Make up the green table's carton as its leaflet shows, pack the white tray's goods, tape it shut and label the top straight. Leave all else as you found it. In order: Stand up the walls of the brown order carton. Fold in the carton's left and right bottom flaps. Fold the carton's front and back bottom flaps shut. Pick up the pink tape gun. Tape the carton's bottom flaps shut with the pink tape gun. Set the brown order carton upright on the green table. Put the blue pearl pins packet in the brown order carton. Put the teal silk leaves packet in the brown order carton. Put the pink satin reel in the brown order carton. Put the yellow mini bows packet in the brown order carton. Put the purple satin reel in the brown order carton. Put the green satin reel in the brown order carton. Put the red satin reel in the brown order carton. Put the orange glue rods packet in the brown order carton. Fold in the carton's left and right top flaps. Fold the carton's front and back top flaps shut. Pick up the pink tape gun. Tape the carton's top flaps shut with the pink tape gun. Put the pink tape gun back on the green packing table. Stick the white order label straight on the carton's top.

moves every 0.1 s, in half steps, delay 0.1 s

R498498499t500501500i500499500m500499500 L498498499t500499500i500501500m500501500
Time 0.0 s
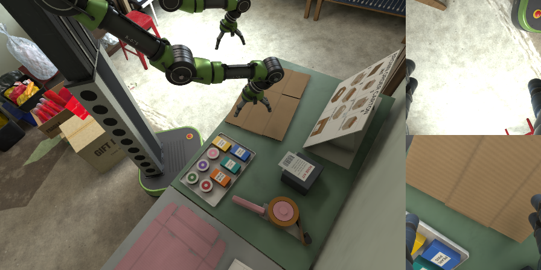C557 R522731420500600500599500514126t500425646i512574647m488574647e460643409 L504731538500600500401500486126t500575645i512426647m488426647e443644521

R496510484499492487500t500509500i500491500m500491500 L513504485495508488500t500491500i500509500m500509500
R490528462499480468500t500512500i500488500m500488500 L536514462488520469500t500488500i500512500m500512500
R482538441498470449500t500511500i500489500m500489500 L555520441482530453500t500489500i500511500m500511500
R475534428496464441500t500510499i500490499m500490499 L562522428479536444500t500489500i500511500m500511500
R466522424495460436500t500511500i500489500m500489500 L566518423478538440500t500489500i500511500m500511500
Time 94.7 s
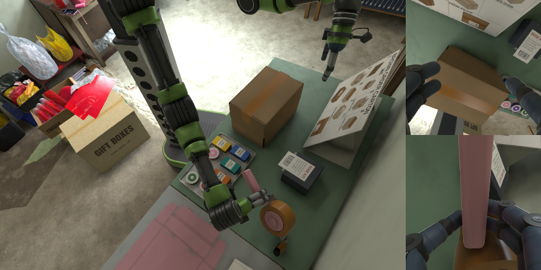C557 R519728321566557548561421511015t500483644i512517646m488515646e461658373 L580661407495600499468498405076t500548646i512454647m488454647e528634480

R500514492468458524500
R500516494466458524500
R500516494465458521500m500477489
R497520495462460518500
R497522495460460517500
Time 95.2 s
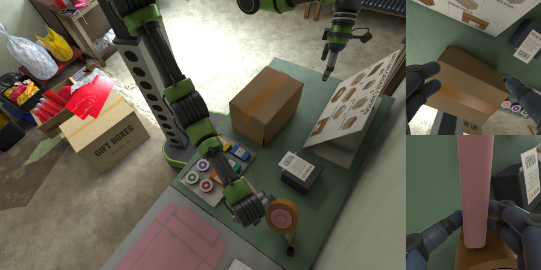C557 R519733319538578550565439546015t500483644i512517646m488515647e468656374 L580662407495600499468498405076t500548646i512454647m488454647e528634480

R497526497458462515500
R499528496456464514500
R499532498455466512500
R497536497454466510500
R496538499452468509500t500530484m500476488
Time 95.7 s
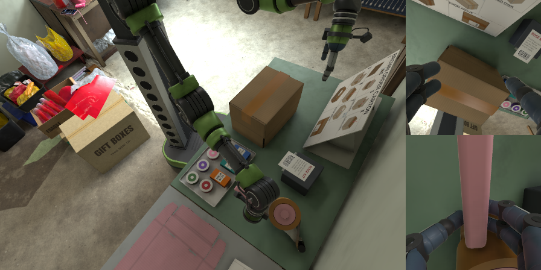C557 R518740317517593532554464576015t500484644i512517646m488516647e469663384 L580662407495600499468498405076t500548646i512454647m488454647e528634480

R496542499450472506500
R498542501451476505500
R498540501456480502500
R499528504468486501500
R498516501485494500500t500523489i500479491m500481491
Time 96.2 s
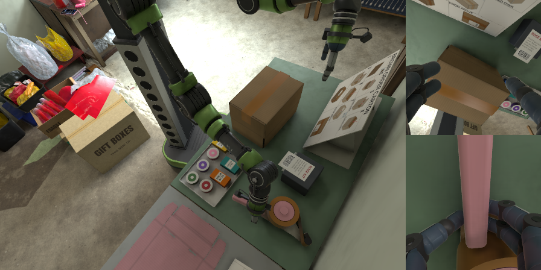C557 R517749316508600502540495592015t500484644i512517646m488516647e465671396 L580661407495600499468498405076t500548646i512454647m488454647e528634480

Rt500508497i500493498m500493498
Rt500499500i500501500m500501500
Rt500498500i500502500m500502500
Rt500498500i500503500m500503500
Rt500497500i500504500m500504500
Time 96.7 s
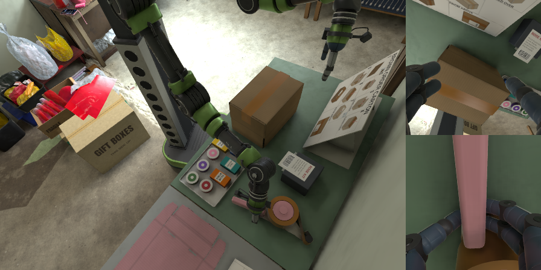C557 R517750316508600498538498592020t500481645i512519646m488518647e465671397 L580661407495600499468498405076t500548646i512454647m488454647e528634480

Rt500487500i500512500m500515499
Rt500489501i500510501m500516500
Rm500516500
Rm500510500
Rt500499500i500501500m500506500
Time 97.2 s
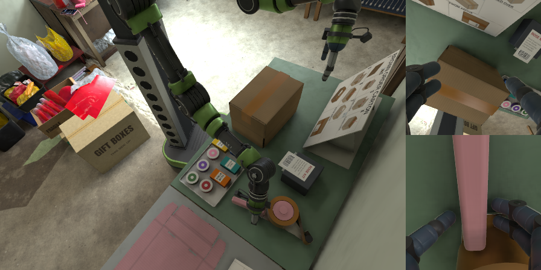C557 R517751316508600498538498592045t500470645i512530647m488534646e465671397 L580661407495600499468498405076t500548646i512454647m488454647e528634480

Rt500499500m500499500
R499492504
R497468503m500496501
R494442505m500496500
R493422504m500496500
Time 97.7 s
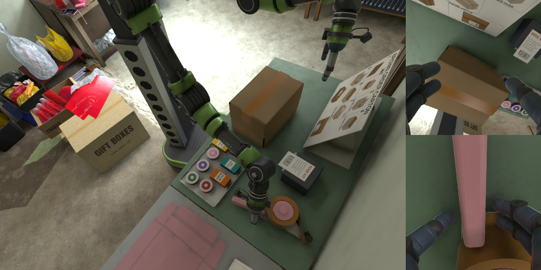C557 R517747316508600498538498592046t500469645i512530647m488533647e464672398 L580662407495600499468498405076t500548646i512454647m488454647e528634480

R493418504
R493438504
hold
hold
L499498504
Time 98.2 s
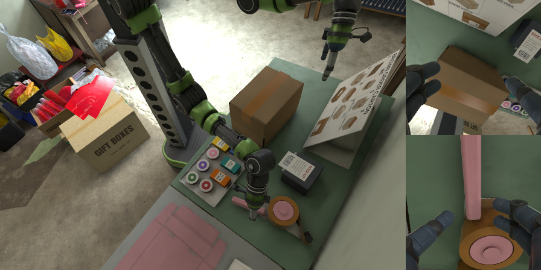C557 R516736316508600498538498592045t500469645i512530647m488531646e462674400 L580661407495600499468498405076t500548646i512454647m488454647e528634480

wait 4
R499496502
hold
hold
R499496502 B499501496
B495505483
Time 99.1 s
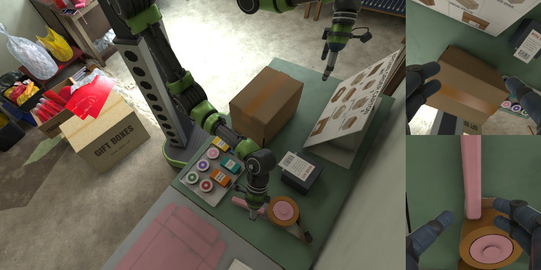C557 R515736316508600498539498592045t500469645i512530647m488531646e462674400 L580662406495600499468498405076t500548646i512454647m488454647e528634480

B489510466
B485515450
B482518440
B481519436
B482518439
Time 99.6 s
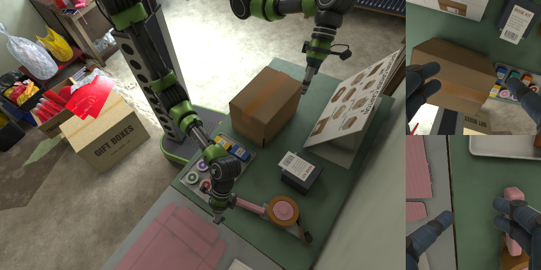C557 R476736314508600497555498583045t500469645i512530647m488531646e440674406 L556661391495600500451498413076t500548646i512454647m488454647e520635473

B484515446
B488511459
B493507476
hold
hold
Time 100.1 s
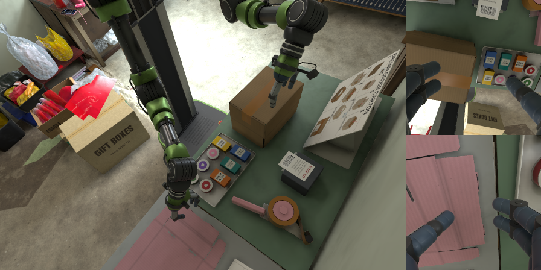C557 R450736316507600496565498576045t500469645i512530647m488531646e426673412 L539661383495600501440498420076t500548646i512454647m488454647e514634468

hold
hold
hold
hold
hold
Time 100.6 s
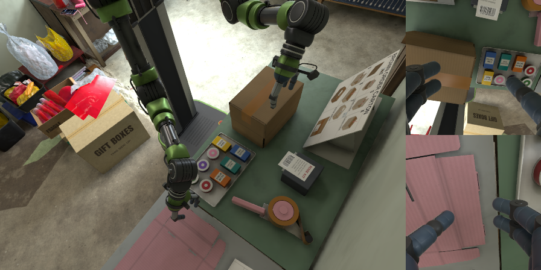C557 R450736316507600496565498576045t500469645i512530647m488531646e426674412 L540661383495600501440498420076t500548646i512454647m488454647e514634469

hold
hold
R525492536515496484500m500499500 L532522505489522488500t500492500i500507500m500508500
R550486571528490468500 L565546506478542475500t500488500i500511500m500512500
R571478600540486455500 L591566510468558466500t500488500i500511500m500512500
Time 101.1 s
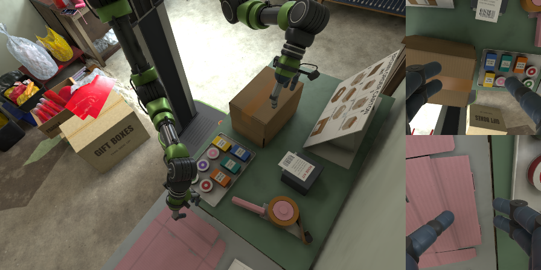C557 R454736320514599502564489576045t500469645i512530647m488530646e425674414 L544665382500600496433497426065t500541646i512459647m488460647e515635470

R579476610544482450500 L601570510463564462500t500493500m500506500
R580474613544480448500 L601572512461564462500t500491499i500507499m500507499
R580476613545480446500 L598568514460564459500t500497500i500503500m500503500
R578476612545478444500 L594566519458562459500t500491498i500508499m500507499
R578476614543478444500 L591562524458562459500t500479494i500517496m500516496
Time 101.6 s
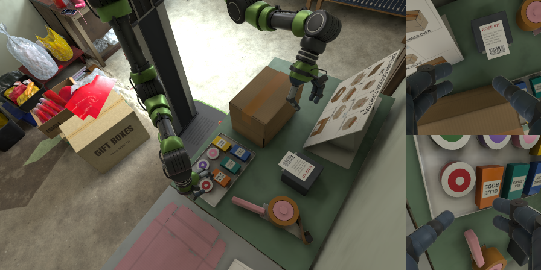C557 R472731343545583534542447574045t500469645i512530647m488530646e423677418 L565679383518592465407504463044t500530645i512469647m488470646e520642478

R578476614543480444500 L585560531456560456500t500496499i500504499m500503499
R579476614541480443500 L581556536454560456500t500507502i500496501m500496501
R579476614542482441500 L573552544455558454500
R579478616542482441500 L567546550455556454500
R579478616540484441500 L558542560456554452500
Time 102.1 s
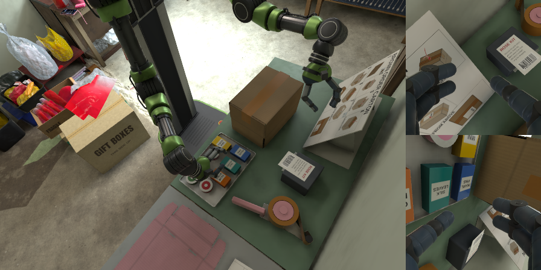C557 R489726367565546561505418557045t500469645i512530647m488530646e421678423 L582690389521569430404528499042t500530645i512471647m488471646e526649490

R579478616539486443500 L552538567454552451500
R576478618539488443500 L543534575454552449500
R572478612538490447500 L535534581455550447500
R551484581528494460500 L525530588456550444500
L515530594456548444500
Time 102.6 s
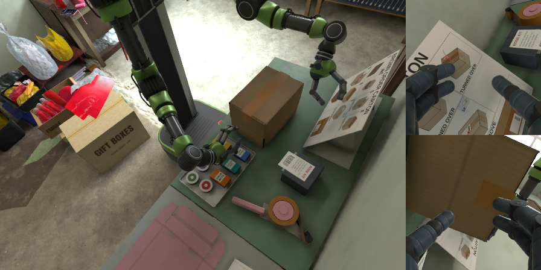C557 R505721389568503573468412534045t500469645i512530647m488530646e422680428 L591698403509536407424562517043t500531645i512470647m488471646e529655502

L505528597458548442500
L494528600459546440500
L485528602459546440500
L476532604461546439500
R499498502 L468534603461546439500
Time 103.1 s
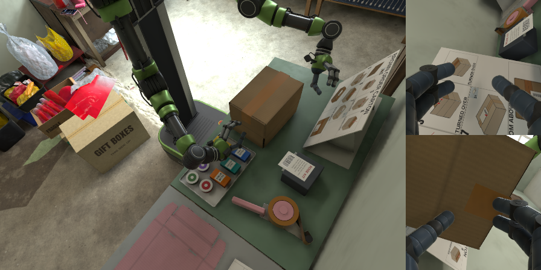C557 R506720391568499573464412532045t500469645i512530647m488530646e422680428 L590703423485507401461591513043t500531645i512470647m488471646e530659513

L460538603464546438500
L451540598464544438500
L444542594464544436500
L437546590464546438500
L432546584464546438500
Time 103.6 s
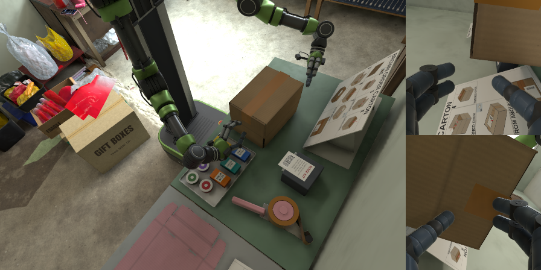C557 R506720391568499573464412532045t500469645i512530647m488530646e422680428 L580711444455495411505600492043t500531645i512470647m488471646e529663522

L428550577464548438500
L428550569465544440500
L449536548475532457500
L469520527
L487506511495508490500
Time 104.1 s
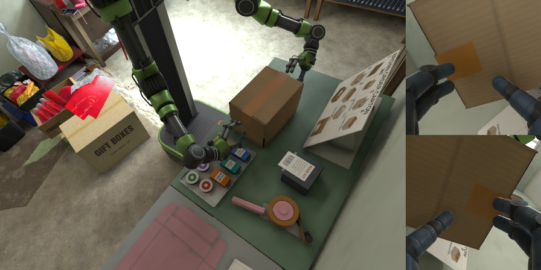C557 R506720391568499573464412532045t500469645i512530647m488530646e422680428 L568720456432498427533588466043t500531645i512470647m488471646e527665525

hold
hold
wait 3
R498500501 L497496497
hold
hold
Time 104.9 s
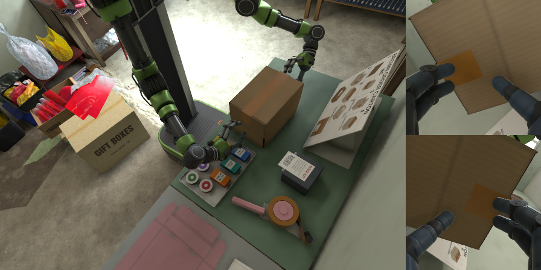C557 R506720391568499573464412532045t500469645i512530647m488530646e422680428 L568720456431498428534587465043t500531645i512470647m488471646e527665525

hold
hold
R509498513 L488498490
R520498524 L479498479
R527498531 L474498474
R527498531 L476498474
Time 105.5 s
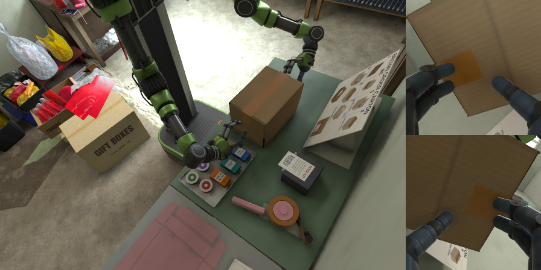C557 R508720393568499573464412532045t500469645i512530647m488530646e422680430 L566720454431498428534587465043t500531645i512470647m488471646e525667524

R520498524 L479498479
R517500520 L482498482
R509500513
R504496507502502501500 L491496495501500502500
R504484507512504508500 L493484496506496514500
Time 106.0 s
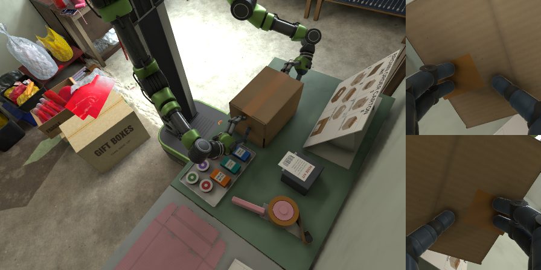C557 R512720396568499573464412532044t500469645i512530647m488530646e423680431 L563720451431499428535587466043t500530645i512470647m488471646e522668524

R505472504525508515500 L493470494513490527500
R505464504533510522500 L493462494519486537500
R508462502536514525500t500500501 L493462494522484540500t500501501
R508468502538514526500 L493468496523484542500
R508474502538516528500 L493476496523484542500i500499500
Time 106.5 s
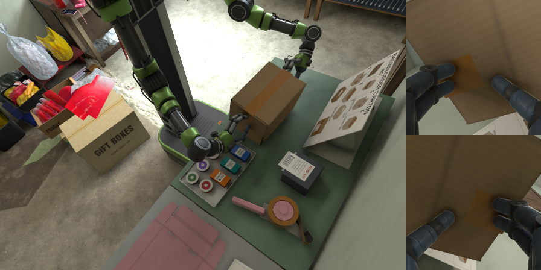C557 R512715395574496567478404518044t500469645i512530646m488530646e422681432 L564715450438495422520596479043t500531645i512471646m488471646e518671526

R508482502538514528500 L493482494526482541500
R507486504537516529500i500499500 L491488493526482541500t500502501
R507492504535516529500 L491492493526482539500
R507496504535516531500t500499501 L491496493526482539500
R509500505535516531500 L491500493526480539500
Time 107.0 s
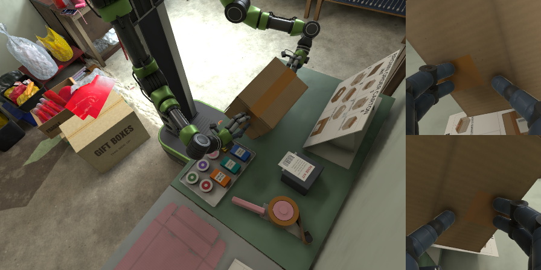C557 R513712394582496557499400495044t500469645i512530647m488530646e421681433 L564712450450497413495600499043t500530645i512470646m488471646e514673527

R509504507534516533500 L491504493527480537500
R509508507532516534500 L491510493529480537500
R509512507532516534500t500498501 L491514493529480535500
R509516507530516534500 L491518493529480535500
R509520505529516535500 L492520491530480534500
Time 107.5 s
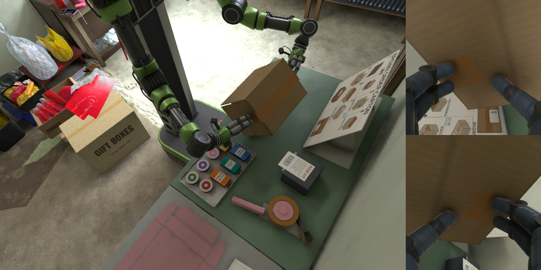C557 R514714393588506547521406472043t500470645i512530647m488530646e422681434 L565714450463506407470594518043t500530645i512470646m488471646e511675528

R509524505529516537500t500497501 L492524491532482534500t500503502
R509528505529516537500 L492528491532482532500
R509532505526516539500 L492530491534482533500
R511534505526516539500 L492534491534482533500t500503501
R511542505524514540500t500496501 L493542490535482531500
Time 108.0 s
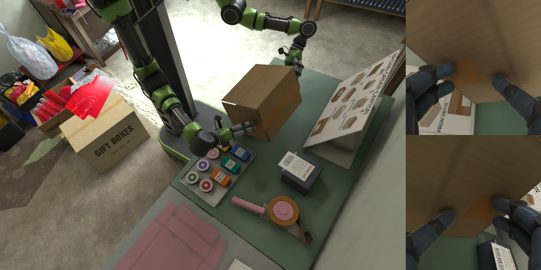C557 R515720392589522539541422453043t500470645i512530647m488530646e424680432 L565720450473522406448578534043t500531646i512470646m488471646e511675527

R510548507524514540500 L493550490535482531500
R511556505524514540500 L493556490537484529500
R511556505522514540500t500497502 L493556490535484529500
R510542507517510528500 L492542491525488522500
R507524506 L491524493
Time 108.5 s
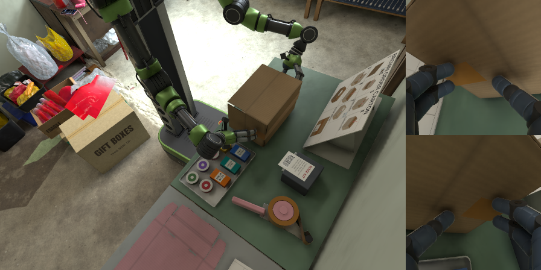C557 R516731391583542536555444438043t500470646i512530647m488530646e428678427 L566730449477542412430556545043t500530646i512470646m488471646e515672523

R498508501505502506500t500495501 L498508501t500504500
R491504493501500498500 L505504510498500499500t500506501
R490498491490494476500t500492501 L507498512479506488500
R490492491480488453500t500496500 L507492512458514471500t500502500
R489486495470480437500t500502499 L503486511443520459500t500498499
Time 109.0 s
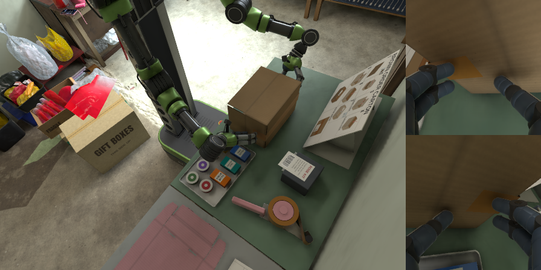C557 R515732390584540537554443439047t500466647i512530647m488530646e428678427 L567732450477540411431557544047t500534646i512470646m488471646e516672524

R490484497466476432500 L500484508439524453500t500497499
R492484500462474431500t500503499 L500482506440526449500
R496484499459472432500 L499482504440528447500
R498482499456470435500 L501482502443528444500
R500480500454470437500 L499482502446530443500
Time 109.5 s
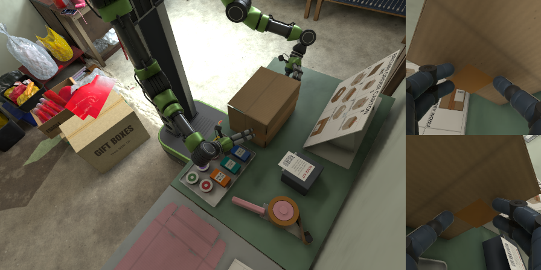C557 R514728390588509547527410465044t500468645i512530647m488530646e426678426 L567728451468508406462590521044t500532645i512470646m488471646e518671526

R498480501451470440500 L498480501451530440500
R498478501448470441500 L498478501452530436500
R499476504444470442500 L496476501454530435500
R499476504443470444500 L496476501457530433500
R500476506440470447500 L494474498461528433500
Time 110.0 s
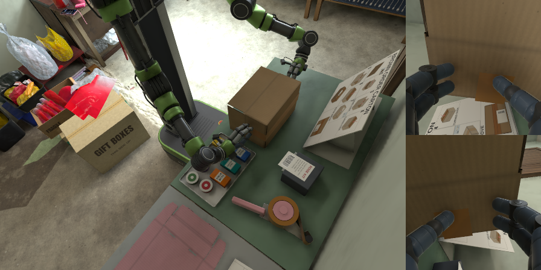C557 R514724390576494565489401503044t500468645i512530647m488530646e428677423 L567724451448494415505599489044t500532645i512470646m488471646e523668525

R500476506441474452500 L492476498465526434500
R502482509456482466500 L490482497475518451500
R504490509 L489490495
R506494514 L488494490
R510498515 L487496488
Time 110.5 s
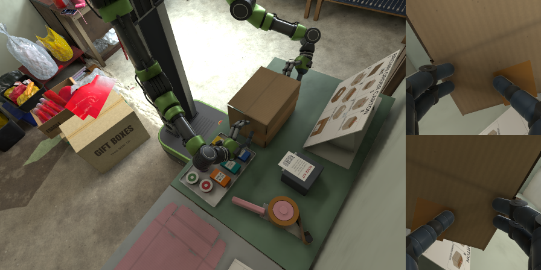C557 R515720392564499576463412530044t500468645i512530647m488530646e428677424 L565720451435498424535588468044t500532645i512470646m488471646e521669525

R509498513 L491498489
hold
hold
Rt500500501 Lt500500501
L490498497
Ri500501500
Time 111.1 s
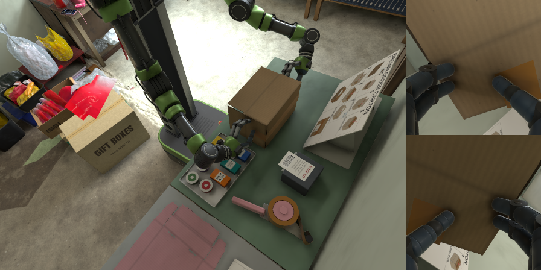C557 R516720393565500576463412531044t500469645i512530646m488530646e428678424 L564720450435499424536588468044t500531645i512470646m488470646e520670525

hold
hold
R502488507514502508500i500500501 L493488496504496514500
R505478506527508516500 L493478496511492528500
R505472506535512523500 L492472498518488538500
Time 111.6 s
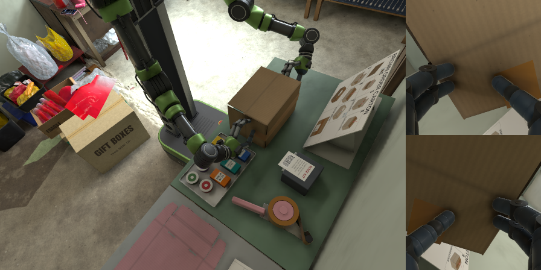C557 R516720392565499576465411529044t500469645i512530647m488530646e428678424 L564720450436499423534589470043t500531645i512470646m488470646e519671525

R505472506538514528500 L492472498519486543500t500501501
R505478506537514529500 L490478497521484543500
R505486506537514529500 L490486497521482543500
R505494506535514531500 L491492495523482542500
R507498506535516531500 L491498495523482542500
